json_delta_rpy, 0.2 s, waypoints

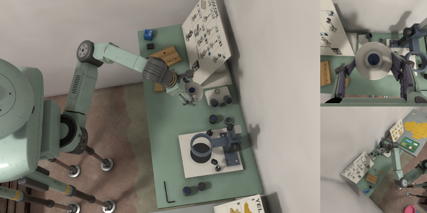R 733 114 268, 50 3 -86, 3 -100 -1, 85. Base. Camera 647 -413 1295, -4 43 -90, 99 -12 -10

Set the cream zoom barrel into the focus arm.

{"arm": {"position": {"x": 11.7, "y": -152.5, "z": 10.0}, "rotation": {"roll": -0.2, "pitch": -0.5, "yaw": -25.0}, "grip": 0.63}, "base": {"forward": 0.0, "left": -0.1, "turn_left": 0.0}}
